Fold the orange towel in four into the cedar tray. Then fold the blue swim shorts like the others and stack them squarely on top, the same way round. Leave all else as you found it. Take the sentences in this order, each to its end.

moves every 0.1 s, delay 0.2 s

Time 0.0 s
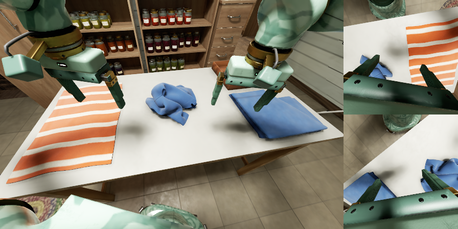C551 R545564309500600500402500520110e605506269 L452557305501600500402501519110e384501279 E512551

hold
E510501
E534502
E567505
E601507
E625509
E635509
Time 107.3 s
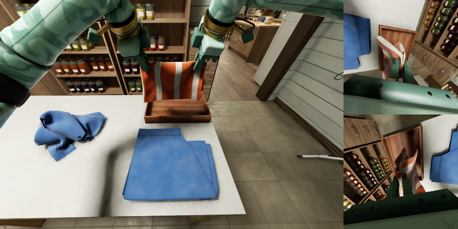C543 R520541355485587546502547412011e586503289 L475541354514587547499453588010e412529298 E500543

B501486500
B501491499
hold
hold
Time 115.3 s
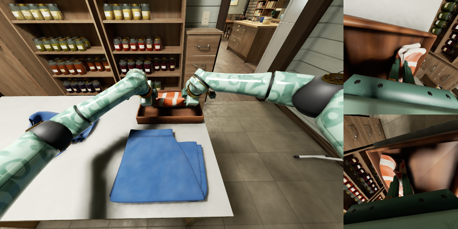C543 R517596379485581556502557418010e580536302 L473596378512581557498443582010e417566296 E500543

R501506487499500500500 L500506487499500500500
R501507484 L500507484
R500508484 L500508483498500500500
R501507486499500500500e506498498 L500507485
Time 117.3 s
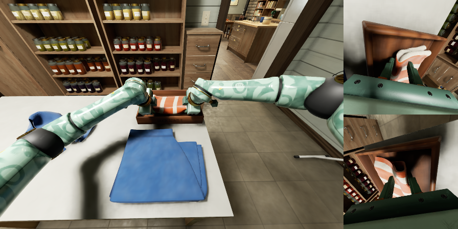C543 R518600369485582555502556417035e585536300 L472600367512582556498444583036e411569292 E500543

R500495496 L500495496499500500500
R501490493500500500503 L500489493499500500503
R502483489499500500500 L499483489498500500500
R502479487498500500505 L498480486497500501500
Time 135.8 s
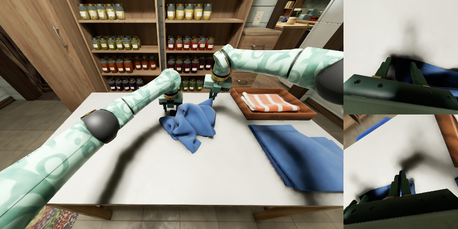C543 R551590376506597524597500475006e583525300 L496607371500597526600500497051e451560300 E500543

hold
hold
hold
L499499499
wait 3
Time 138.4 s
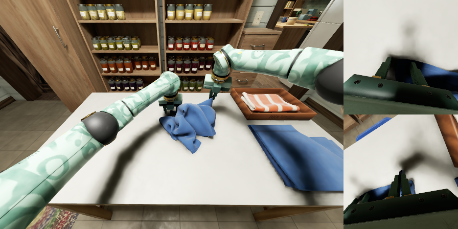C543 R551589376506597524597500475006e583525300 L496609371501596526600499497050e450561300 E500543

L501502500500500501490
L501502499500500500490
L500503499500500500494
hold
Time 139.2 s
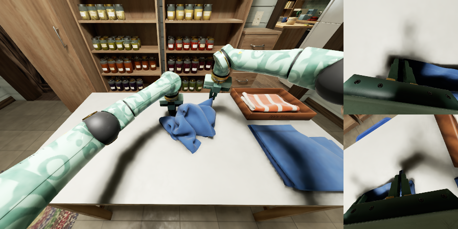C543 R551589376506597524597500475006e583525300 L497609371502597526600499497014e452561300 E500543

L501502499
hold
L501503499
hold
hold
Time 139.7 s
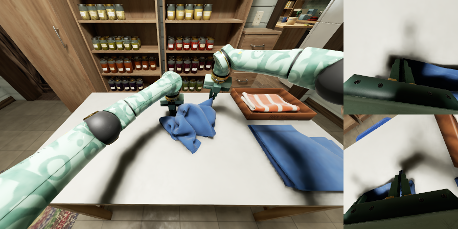C543 R551589376506597524597500475006e583525300 L497609371501597526600500497009e453561300 E500543

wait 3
L501502499
hold
hold
R501497499502499500500 L498495499501500500500
R502495498503497500500 L494487500502499500500
R502492497505495501500 L490476500503498500500
R501489496506494502500 L487468499504498500500
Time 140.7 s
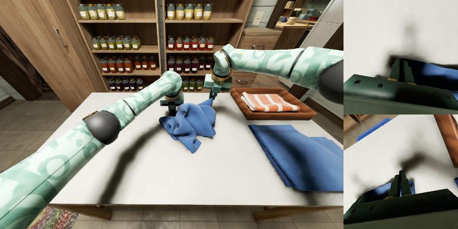C543 R551589376506597525597500475006e584525299 L497608371501596527600500497009e452561300 E500543

R502486495507494502500 L485465499504499500500
R501484495507494501500 L484465499504499500500
R499483494507495500500 L483466499506499500500
R497481493507496499500 L481467498507499500500
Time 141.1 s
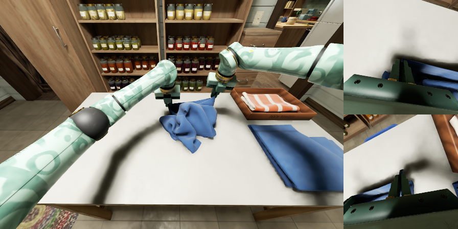C543 R552584374501594535599504484006e591523296 L492595371500595532600500499009e444559301 E500543

R494478492508496498500 L478467497508499501495
R491475491508497497500 L476467496508499501495
R489473490508497497500 L475468494508499501500
R488471489507498497500 L474468493509499501500
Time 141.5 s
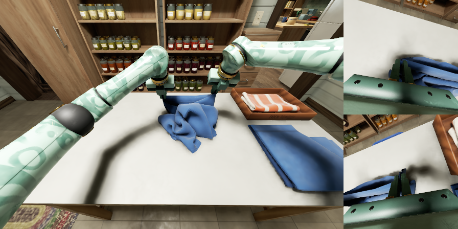C543 R549576371499589545600505492006e596519292 L485581369501591542600499500008e435556302 E500543

R488469489507498497500 L474468492509499502500
R488468489507498497500 L475468492508499502500
R490468489508498496500 L476467492508498502500
R492468489508498496500 L478467492509498502500
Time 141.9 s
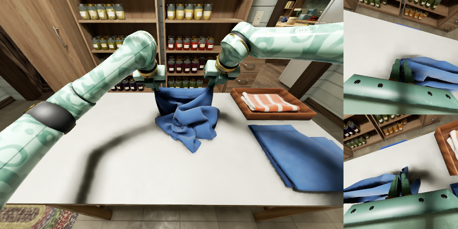C543 R541564367499584555600504497007e597512289 L477568365502585553600498499008e424553301 E500543

R496468489508499497500 L480466493509498502500
R499468490508499497500e502481487 L483466493509498502500
R502468491509500497500 L485465493510498503500
R504467491510501497500 L486464493511497503500
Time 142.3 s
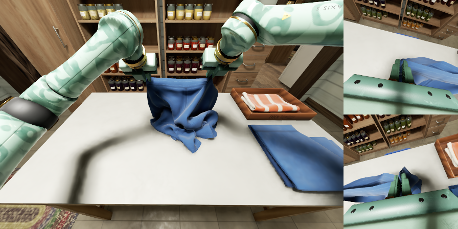C543 R537553363498578563600502501007e597506286 L472556362503578562600498499008e415548299 E500543

R505467491510502498500 L486463493511497502500
R504467491510502498500 L487462493511497502500
R504466491511502498500 L487462492511497502500
R505465491511503498500 L488462492511497502500
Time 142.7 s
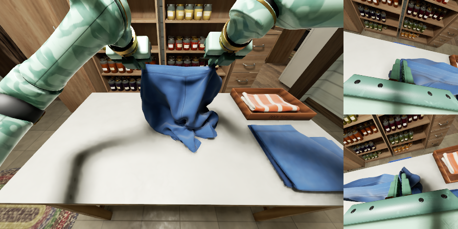C543 R535538358497566575600502502007e599500281 L469540358503567574600498498007e411542298 E500543

R506465491510503498500 L488461494512497501500
R506465492510502498500 L489461495512497501500e497487498
R507465494510502498500 L489461495511497501500e499486498
R508464494510503498500 L490461496511496502500e499485498
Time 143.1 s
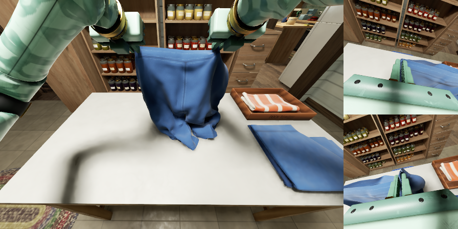C543 R534525355497555583600502503008e600495276 L468527354503557582600499498006e409536297 E500543

R507463495510503498500 L490460496511496501500e500484498
R507463495510503498500 L490460496511496501500
R507463496509503499500e498488487 L490460497511497501500
R507463496509503499500e499491490 L490460497511497501500
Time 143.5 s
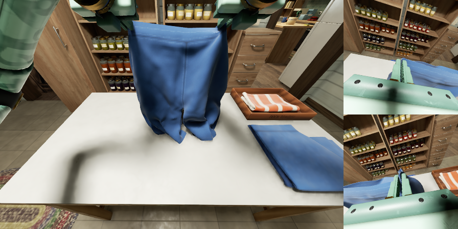C543 R534508352497541591600501503008e601491271 L467509351503542591600499498004e409530297 E500543

R507462496510503499500e500496495 L490460497510496501500
R508462497510503499500e500496495 L490460498510496501500
R509465498508503499500e499494494 L491463499510496501500
R508469498507503499500 L491468499509496501500
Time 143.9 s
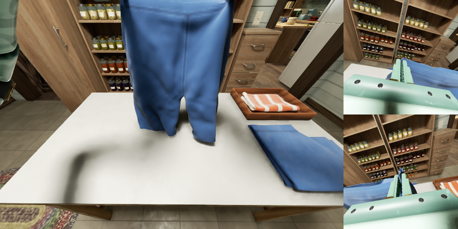C543 R533493350496528596600501503008e601488268 L467494350503530595600499497005e411525296 E500543

R508476499506504499500 L490474499507496500500
R508483501505504499500 L490481500505496500500
R508491501 L491489501
hold
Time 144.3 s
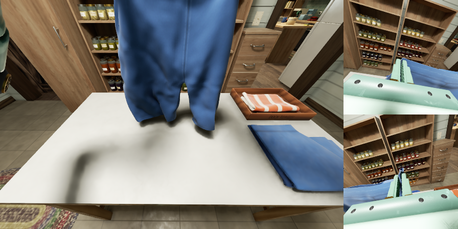C543 R533482349496519598600501503008e600487266 L467484349503520598600500497005e412521296 E500543

hold
hold
hold
E500499
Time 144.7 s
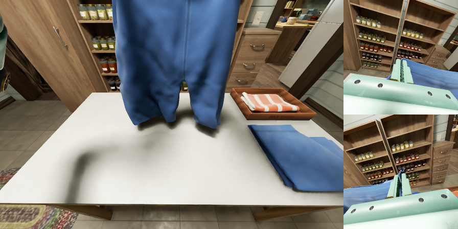C543 R533480349497517599600501503008e600486266 L467481349503518598600500498005e413520296 E500543

E500485
E500458
E500426
E500404
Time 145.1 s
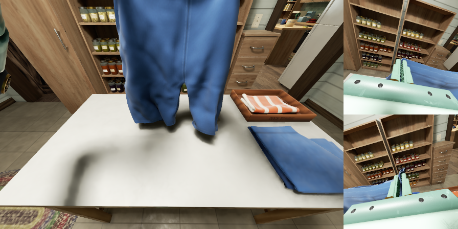C542 R533481349497517599600501503008e600487265 L467482349503518598600500498005e413521295 E500542

E500403
E500425
hold
hold
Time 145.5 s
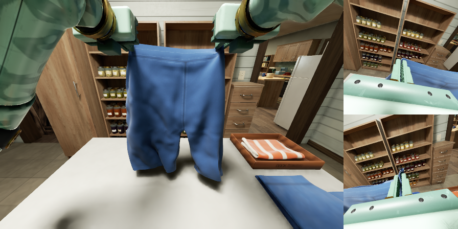C521 R533489347497517599600501503008e600495263 L467490347503518598600500497005e413529293 E500520

hold
hold
hold
hold
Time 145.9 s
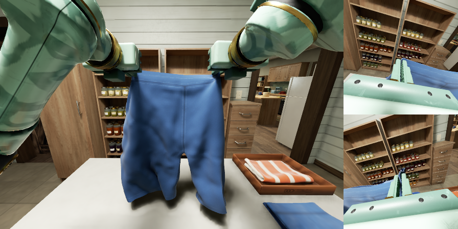C515 R533491347497517599600501503008e600497263 L467492347503518598600500497005e413531294 E500514

hold
hold
hold
hold
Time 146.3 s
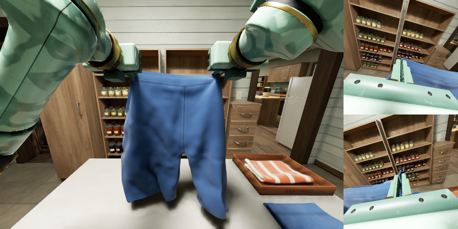C515 R533491347497517599600501503008e600497263 L467492347503518598600500497005e413531294 E500514

hold
hold
hold
hold
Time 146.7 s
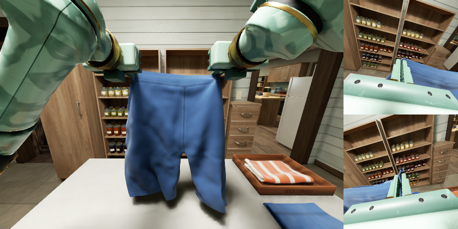C515 R533491347497517599600501503008e600497263 L467492347503518598600500497005e413531294 E500514

hold
hold
R506499501 L494497501
R504499501 L497497501
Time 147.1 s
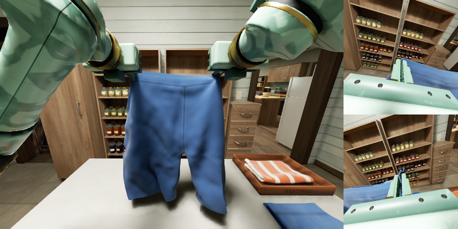C515 R533491347497517599600501503008e600497263 L467492347503518598600500497005e413531294 E500514

R502500501 L499497501
R501500501 L500498501501497501490
L499498500
R502499500
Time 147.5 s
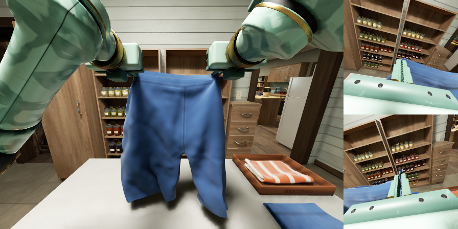C515 R533491347498517599600501502006e599497264 L468492347501518598600500499003e414530294 E500514

hold
hold
hold
hold
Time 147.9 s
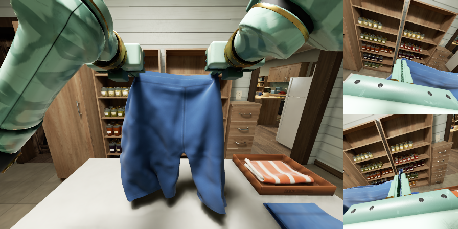C515 R532491347498517599600501501006e598496264 L468492347500518598600500500003e415530294 E500514

hold
hold
hold
hold
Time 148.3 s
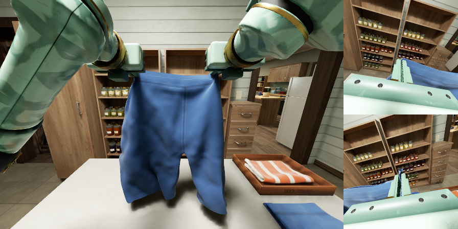C515 R532491347499517599600501501006e598496264 L468492347500518598600500500003e415530294 E500514

hold
hold
hold
hold
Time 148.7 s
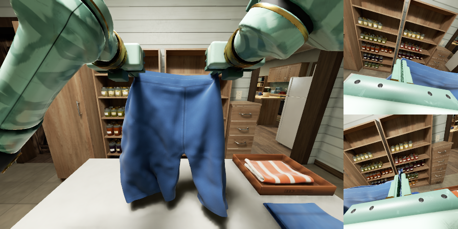C515 R532491347499517599600501501006e598496264 L468492347500518598600500500003e415530294 E500514

hold
hold
hold
hold
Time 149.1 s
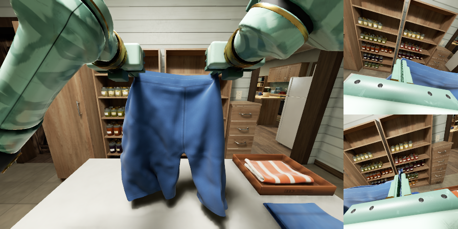C515 R532491347499517599600501501006e598496264 L468492347500518598600500500003e415530294 E500514

hold
hold
hold
hold
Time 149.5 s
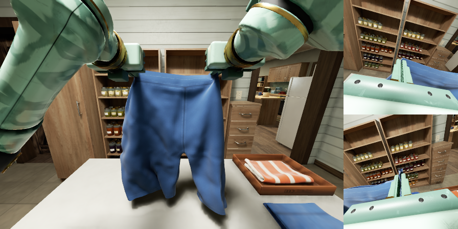C515 R532491347499517599600501501006e598496264 L468492347500518598600500500003e415530294 E500514

hold
hold
hold
hold
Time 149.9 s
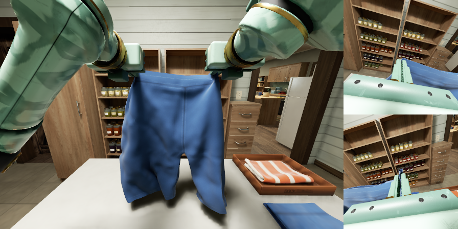C515 R532491347499517599600501501006e598496264 L468492347500518598600500500003e415530294 E500514

hold
hold
hold
hold
hold
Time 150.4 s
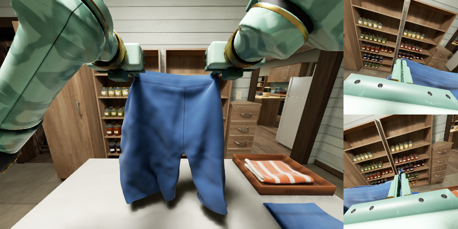C515 R532491347499517599600501501006e598496264 L468492347500518598600500500003e415530294 E500514

hold
hold
hold
hold
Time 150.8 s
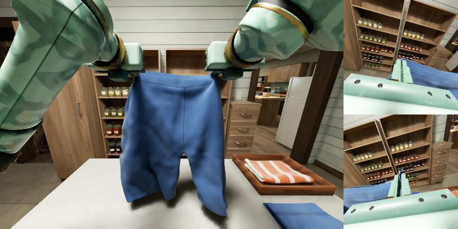C515 R532491347499517599600501501006e598496264 L468492347500518598600500500003e415530294 E500514

hold
hold
hold
hold
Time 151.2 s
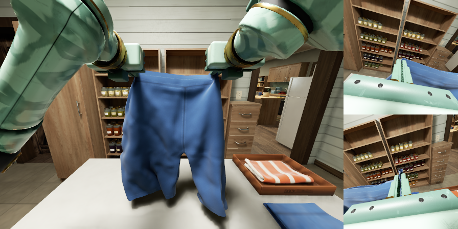C515 R532491347499517599600501501006e598496264 L468492347500518598600500500003e415530294 E500514

hold
hold
hold
hold
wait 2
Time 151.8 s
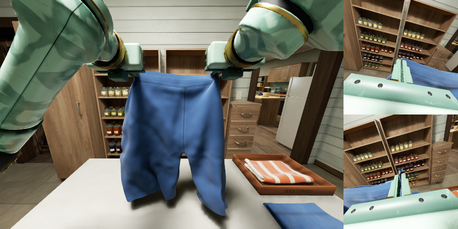C515 R532491347499517599600501501006e598496264 L468492347500518598600500500003e415530294 E500514

hold
hold
hold
hold
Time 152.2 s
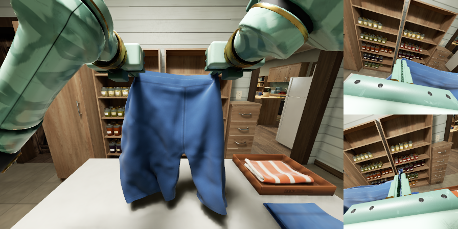C515 R532491347499517599600501501006e598496264 L468492347500518598600500500003e415530294 E500514

hold
hold
hold
hold
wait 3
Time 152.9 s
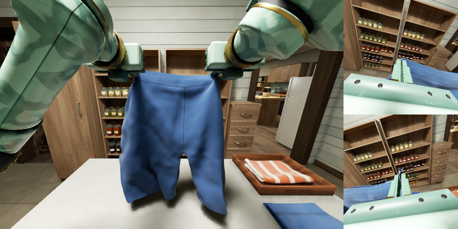C515 R532491347499517599600501501006e598496264 L468492347500518598600500500003e415530294 E500514

hold
hold
hold
hold
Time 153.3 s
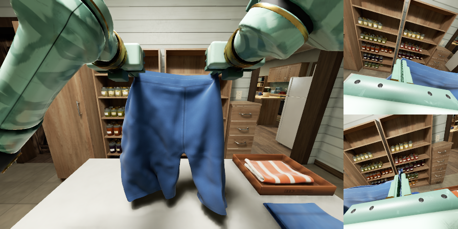C515 R532491347499517599600501501006e598496264 L468492347500518598600500500003e415530294 E500514

hold
hold
hold
B497501500
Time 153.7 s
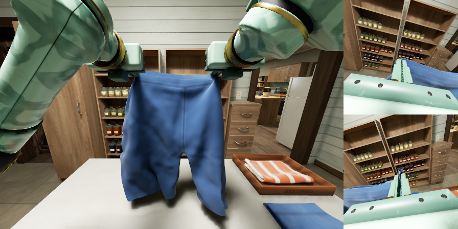C515 R532491347499517599600501501006e598496264 L468492347500518598600500500003e415530294 E500514

B489503500
B478505500
B466508499
B455511499
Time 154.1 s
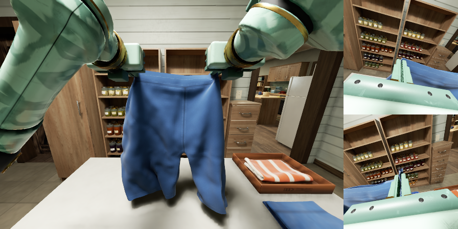C515 R532491347499517598600501501006e598496264 L468492347500518598600500500003e415530294 E500514

B446513499
B440514499
B437515499
L498499500500499500500 B434516499
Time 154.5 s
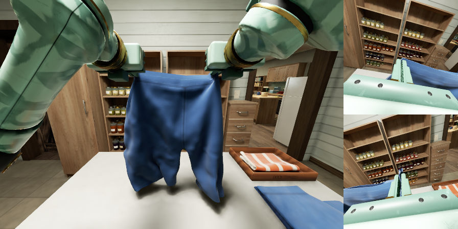C515 R532491347499517599600501501006e599496267 L468492347500518598600500500003e416530297 E500514

B436516499
B439515499
B445513499
B453511499
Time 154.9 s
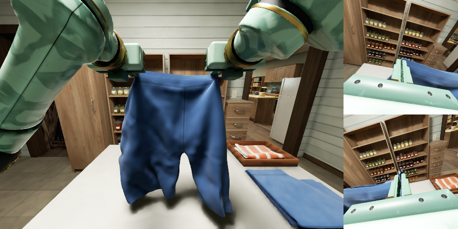C515 R532491347499517599600501501006e598496264 L468492347500518598600500500003e415530294 E500514

B463509500
B475506500
B487503500
hold
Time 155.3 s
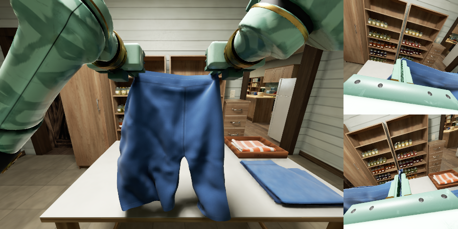C514 R532491347499517599600501501006e598496266 L468492347500518598600500500003e415530296 E500514

hold
R503500501
hold
hold
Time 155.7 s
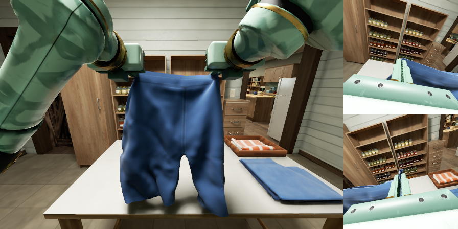C515 R532491347499517599600501501006e598496264 L468492347500518598600500500003e415530294 E500514

hold
R500499500500500500500 L500500500500500500500
R500499499 L500499499
hold
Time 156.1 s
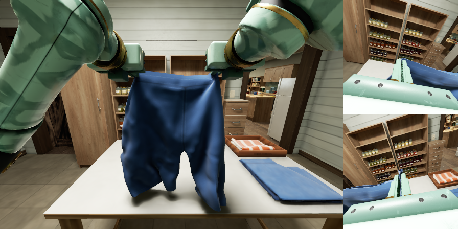C515 R532491347498517599600501501006e598496264 L468492347500518598600500499003e415530294 E500514

hold
hold
hold
hold
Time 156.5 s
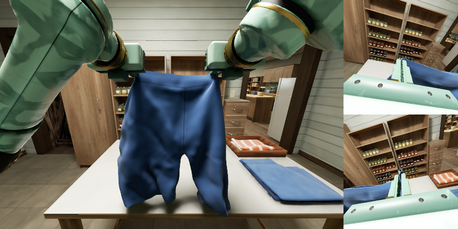C515 R532491347498517599600501502006e598496264 L469492347501518598600500499003e415530294 E500514

hold
hold
hold
hold
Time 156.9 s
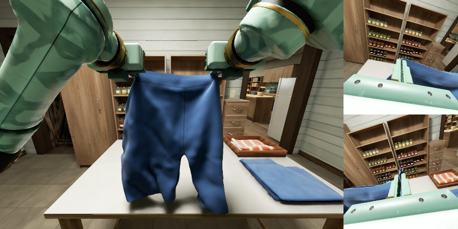C515 R532491347498517599600501502006e598496264 L469492347501518598600500499003e415530294 E500514

hold
hold
hold
hold
